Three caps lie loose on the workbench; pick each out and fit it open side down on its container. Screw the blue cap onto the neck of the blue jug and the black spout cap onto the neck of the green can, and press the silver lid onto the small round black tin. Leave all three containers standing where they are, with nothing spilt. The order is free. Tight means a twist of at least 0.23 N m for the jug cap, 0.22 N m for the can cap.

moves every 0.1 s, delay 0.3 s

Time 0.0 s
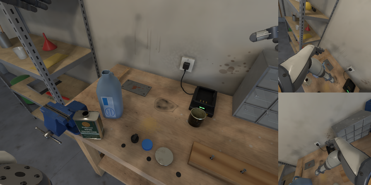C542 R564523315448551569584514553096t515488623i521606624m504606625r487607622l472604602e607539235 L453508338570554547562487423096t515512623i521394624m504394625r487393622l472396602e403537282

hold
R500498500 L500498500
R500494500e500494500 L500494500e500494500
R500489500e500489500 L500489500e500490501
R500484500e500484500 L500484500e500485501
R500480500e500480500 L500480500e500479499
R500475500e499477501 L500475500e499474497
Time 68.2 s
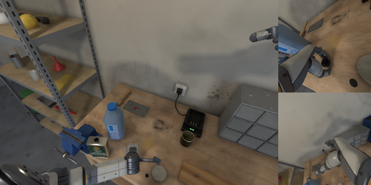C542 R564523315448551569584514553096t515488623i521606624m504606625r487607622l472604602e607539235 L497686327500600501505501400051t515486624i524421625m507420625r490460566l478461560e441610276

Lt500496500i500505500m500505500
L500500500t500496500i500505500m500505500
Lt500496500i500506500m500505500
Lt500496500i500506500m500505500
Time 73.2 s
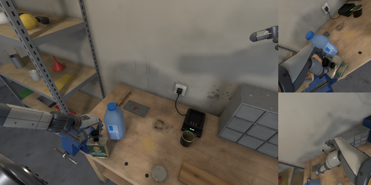C542 R564523315448551569584514553096t515488623i521606624m504606625r487607622l472604602e607539235 L449643337500600500445500416028t514476624i524433625m506433625r490457556l478459551e404543288

hold
L499502499498500497500
L498504496496500494500
L497505494495500493500
L498506494495500493500
L499506496497500495500
L500506498
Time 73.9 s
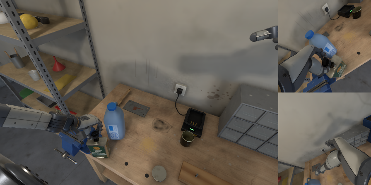C542 R564523315448551569584514553096t515488623i521606624m504606625r487607622l472604602e607539235 L449644336505600496445500416028t514476624i524433625m506433625r490457556l478459551e404544287

L501505499
L500505498
L502503498
L503502498
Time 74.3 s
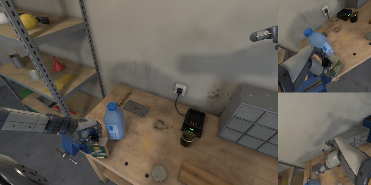C542 R564523315448551569584514553096t515488623i521606624m504606625r487607622l472604602e607539235 L449647335511599492445500416028t514476624i524433625m506433625r490457556l478459551e404547287

L503502498502500503500
L503502498504500506500
L503502498505500507500
L502502499505500507500
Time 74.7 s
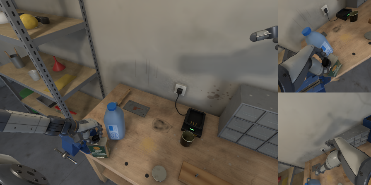C542 R564523315448551569584514553096t515488623i521606624m504606625r487607622l472604602e607539235 L450648334509599493445500416028t514476624i524434625m506433625r490457556l478459551e403548286

L500503499t503485496
L499503500
L499502501500500500500
hold
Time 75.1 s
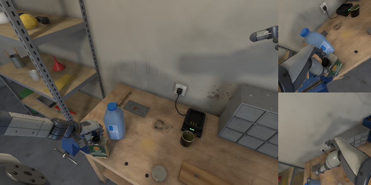C542 R564523315448551569584514553096t515488623i521606624m504606625r487607622l472604602e607539235 L450649334500600500445500416028t514476624i524434625m506433625r490457556l478459551e403549286

hold
hold
hold
Lt501486497m501507497
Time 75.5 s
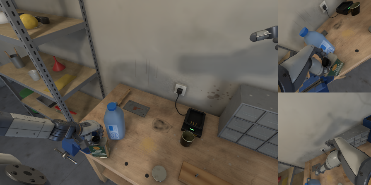C542 R564523315448551569584514553096t515488623i521606624m504606625r487607622l472604602e607539235 L450649334500600500445500416027t515476624i524433625m506433625r490457556l478459551e403549286

hold
hold
Lt500493498i499504499m500503499
Lt500499500i500499500m499500500
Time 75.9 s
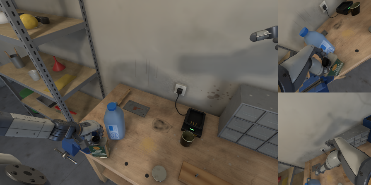C542 R564523315448551569584514553096t515488623i521606624m504606625r487607622l472604602e607539235 L450649334500600500445500416027t515476624i524434625m506433625r490457556l478459551e403549286

Lt500502500i500498500m499498500
Lt500504500i500496500m500496500
Lt500510500i500488500m500489500r500501502l500501501
Lt500510500i500487500m500487500r501503503l501502505
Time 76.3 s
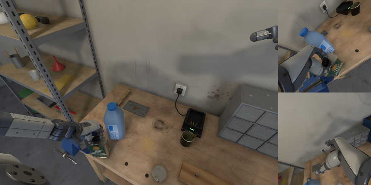C542 R564523315448551569584514553096t515488623i521606624m504606625r487607622l472604602e607539235 L450649334500600500445500416030t515477624i524432625m506432625r490457556l478459551e403549286

Lt500507500i500491500m500491500r500502506l500501504
Lt500502500m500497500r500501504l500501503
Lr500500503l500501504
Lr500500502l501501504
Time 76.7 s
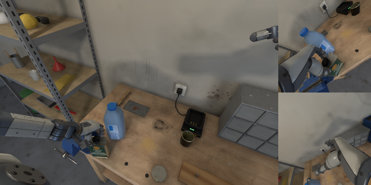C542 R564523315448551569584514553096t515488623i521606624m504606625r487607622l472604602e607539235 L450649334500600500445500416051t515486624i524420625m506420625r490460559l478460553e403549286

L500499500r500500502l501500504
Lr500500502l501500502
L500499500r500500502
L499498500r500500502
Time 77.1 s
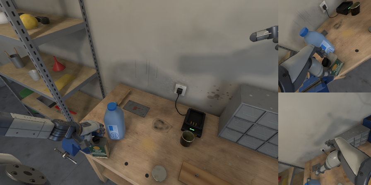C542 R564523315448551569584514553096t515488623i521606624m504606625r487607622l472604602e607539235 L450649334500600500445500416053t515487624i524419625m506419625r490460563l478461558e403549286

L499498500500496500500
L500499500500488500500
L500500499500479501500
L500501499500471501500
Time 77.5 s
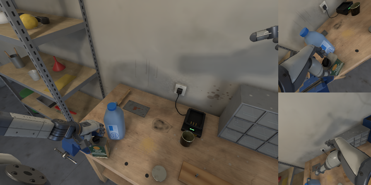C542 R564523315448551569584514553096t515488623i521606624m504606625r487607622l472604602e607539235 L450649334500600500446500416053t515487624i524419625m506419625r490460565l479461560e403549286

L501501500500466500500
L500500500500465500500
L500500500500465501500
L500500500500465501500
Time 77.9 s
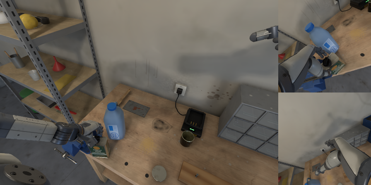C542 R564523315448551569584514553096t515488623i521606624m504606625r487607622l472604602e607539235 L450649334500600500479500402053t515487624i524419625m506419625r490460566l479461560e404552287

L500500501500465501500
L499500501500465501500
L499500501500465501500
L500501500500466501500
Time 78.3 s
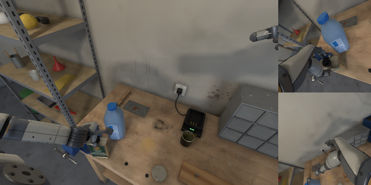C542 R564523315448551569584514553096t515488623i521606624m504606625r487607622l472604602e607539235 L450649334501600500538500408053t515487624i524419625m506419625r490460566l479461560e407561290

L500500500500469501500
L499500500500476501500
L499500500500484501500
L500500500
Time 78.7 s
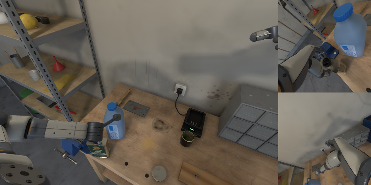C542 R564523315448551569584514553096t515488623i521606624m504606625r487607622l472604602e607539235 L450649334501600500575500434053t515487624i524419625m506419625r490460566l479461560e413571294

hold
L500500500500500500500
hold
hold
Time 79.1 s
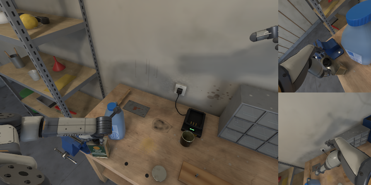C542 R564523315448551569584514553096t515488623i521606624m504606625r487607622l472604602e607539235 L450649334500600500587500451053t515487624i524419625m506419625r490460566l479461560e415574295

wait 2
L500500500500493500500
L500500500500486500500
L500500501500478500500e511508507
L500500501500473500500
L500500500500471500500
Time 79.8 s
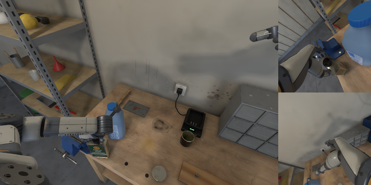C542 R564523315448551569584514553096t515488623i521606624m504606625r487607622l472604602e607539235 L450649334500600500593500464053t515487624i524419625m506419625r490460566l479461560e417575296

L500500500500471501500
L500500500500476501500
L500500500500483500500t500495500i500505500m500504500
L500501500500490500500
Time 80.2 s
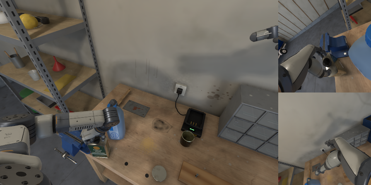C542 R564523315448551569584514553096t515488623i521606624m504606625r487607622l472604602e607539235 L450649334500600500600500506053t515487624i524419625m506419625r490460566l479461560e422580299

L500502501t500495500i500505500m500505500
Lt500496500i500505500m500504500
Lt500496500i500505500m500504500
Lt500496500i500505500m500504500
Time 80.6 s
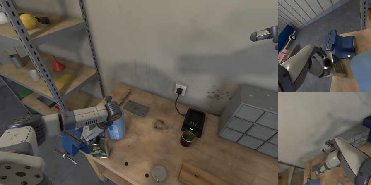C542 R564523315448551569584514553096t515488623i521606624m504606625r487607622l472604602e607539235 L450649334500600500598500519044t515483624i524424625m506423625r490460566l479461560e425582299

Lt500496500i500505500m500504500
Lt500496500i500505500m500504500
Lt500496500i500505500m500504500
Lt500501500i499500500m500504501
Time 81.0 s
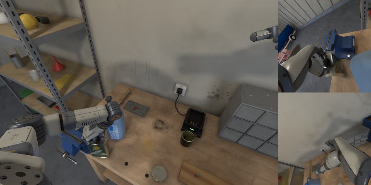C542 R564523315448551569584514553096t515488623i521606624m504606625r487607622l472604602e607539235 L450649334500600500598500518033t515478625i524431626m506429625r490460566l479461560e425582299

Lt500498499i499502499m501500500
L500502500t501486497i499508498m500504498r500500499l500499499
L500504500t502474493i499513497m500510496r500500497l500500497
L500506500t502476493l501500497
L500507500t502477493i498512497m500510497r500500497l501500497
L500507499t503474492i498514496m500511496r500500497l501499497
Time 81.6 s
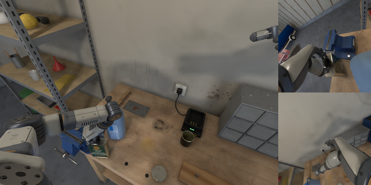C542 R564523315448551569584514553096t515488623i521606624m504606625r487607622l472604602e607539235 L450650334499600500598501518028t515475624i524433625m506432625r490460564l479461558e425582299

L499507499500502499500t503472490i498515495m499513495
L499506499499508499500t504470489i498516495r500500497l500500498
L500506499499516500500r500499497l500500498
L500506500499524500500t503470489l500500498
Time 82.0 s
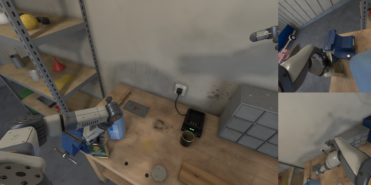C542 R564523315448551569584514553096t515488623i521606624m504606625r487607622l472604602e607539236 L449650335500600501599500517026t515474624i524434625m506432624r490460561l479460555e425582300

L499506500499531499500
L499506499499533499500r500499498l500499499
L499506499499534500500
L499506499499535500500
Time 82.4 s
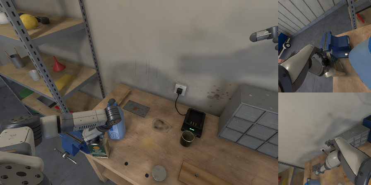C542 R564523315448551569584514553096t515488623i521606624m504606625r487607622l472604602e607539236 L450650335500600500600501491026t516474624i525434625m505433624r490459558l479460553e421579298

L499505499499535499500m501512496r499499499l500499499
L499505499499534499500
L499506499499534500500
L499505499499535500500
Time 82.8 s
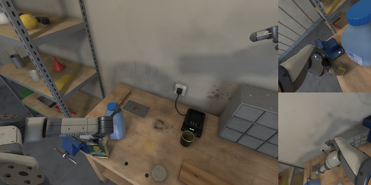C542 R564523315448551569584514553096t515488623i521606624m504606625r487607622l472604602e607539236 L450650335500600500579500438026t516474624i525434625m505433624r490458556l478459552e413572295

L499505499499534499500
L499505499499534499500
L499505499499534500500
L499505499499534500500
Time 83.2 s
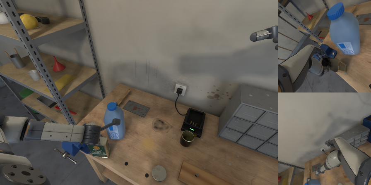C542 R564523315448551569584514553096t515488623i521606624m504606625r487607622l472604602e607539236 L450650335500600500539500408026t516474624i525434625m506433624r490458556l478458551e407563291

L499505499499534499500
L499505498499534499500
L499504499499533500500
L499504499499527500500
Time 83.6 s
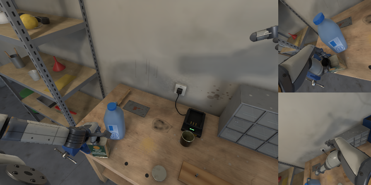C542 R564523315448551569584514553096t515488623i521606624m504606625r487607622l472604602e607539236 L450650335500600500489500401026t516474624i525434625m506433624r490458556l478458551e404554288

L499504499500521500500
L499504499500512500500
L499504499499504500500
hold
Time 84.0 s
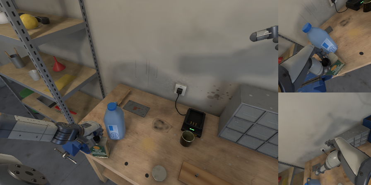C542 R564523315448551569584514553096t515488623i521606624m504606625r487607622l472604602e607539235 L450651334500600500453500412026t516474624i525434625m506433624r490458556l478458551e404550287

hold
hold
hold
hold
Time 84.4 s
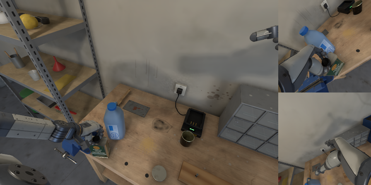C542 R564523315448551569584514553096t515488623i521606624m504606625r487607622l472604602e607539235 L450651334500600501447501415026t516474624i525434625m506433624r490458556l478458551e404550287

L500502499499499500500
L500500499499498500500t501477493i497512497m500509498r500499500
L500499499499497501500t500492498i499504499m500503499
L499499500t500501500i500499500m500499500r500501500
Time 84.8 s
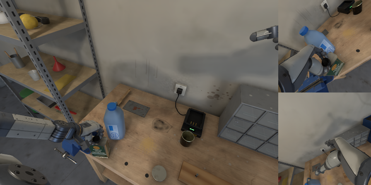C542 R564523315448551569584514553096t515488623i521606624m504606625r487607622l472604602e607539235 L450651334500600500448500415026t516474624i525434625m506432624r490458556l478458551e404550287

L499498500500499500500t500503500i501497500m500497500r500501500
Lt500504500i500495500m500496500
L500498500t500512500i500487500m500487500r500500503l500501504
L500498500500498500500t500513500i499489500m500489501r500501503l500501503
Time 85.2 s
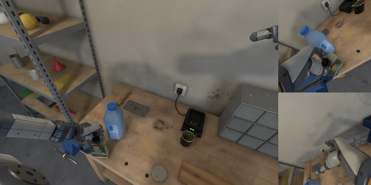C542 R564523315448551569584514553096t515488623i521606624m504606625r487607622l472604602e607539235 L450650334500600500450500413030t515476624i525432625m506431624r490458556l478458551e404550287

L500499499500490500500t500507500m500494501r500501507l501502506
L500500499500481500500l500500503
L501501500500470501500r500500503l500500503
L500501501500461501500t500499500r500500502l500500502
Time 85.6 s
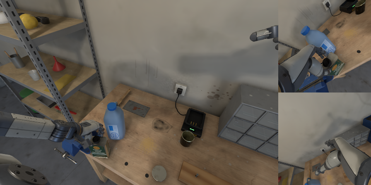C542 R564523315448551569584514553096t515488623i521606624m504606625r487607622l472604602e607539235 L450649334500600500456500410055t515489624i524419625m506419625r490459560l478460555e404549287

L500500500500459500500r500500502
L500500500500458501500r500500502
L500501501500458501500r500500502l501500501e512528511
L499501500500458501500
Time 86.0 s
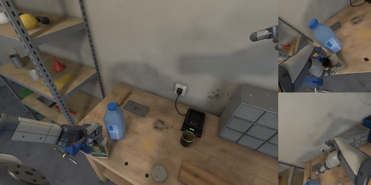C542 R564523315448551569584514553096t515488623i521606624m504606625r487607622l472604602e607539235 L450649334501600500508500400053t515488624i524419625m506420625r490460564l478460558e405555288

L499500501500459501500
L499500500500458501500l500501501
L500500500500458501500
L500500500500459501500e521521512
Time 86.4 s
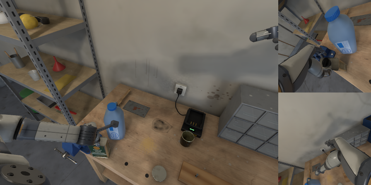C542 R564523315448551569584514553096t515488623i521606624m504606625r487607622l472604602e607539235 L450650334501600500560500420053t515487624i524419625m506420625r490460566l479460559e411568293

L499500501500459501500
L499500500500460501500
L500500500500466501500
L500500500500474500500
